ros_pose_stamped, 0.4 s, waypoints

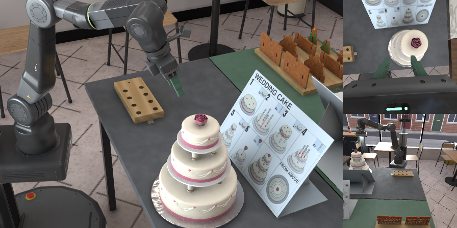R 558 -304 1176, 37 8 -93, 31 -95 4, 52. Base. Camera 465 -1424 1913, 6 80 -60, 100 -7 0
pose: {position: {x: 0.5577, y: -0.3040, z: 1.1759}, orientation: {x: -0.969, y: -0.158, z: -0.191, w: 0.010}}
gripper: {position: 0.0516}
base: {forward: 0.0000, left: 0.0000, turn_left: 0.000}

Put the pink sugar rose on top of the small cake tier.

pose: {position: {x: 0.4939, y: -0.2679, z: 1.1853}, orientation: {x: -0.969, y: -0.157, z: -0.191, w: 0.015}}
base: {forward: 0.0003, left: -0.0009, turn_left: 0.000}
